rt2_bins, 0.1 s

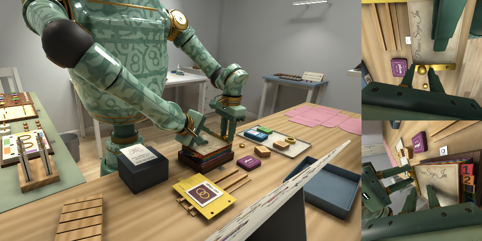R 391 134 897, 0 84 -54, -1 -54 -84, 25. L 425 206 894, 0 0 -100, -96 27 0, 33. Base. Camera 834 -365 1212, -71 60 -36, 64 77 3

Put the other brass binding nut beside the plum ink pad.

0 128 128 128 128 128 128 195 128 128 128 128 128 83 179 128 128 128
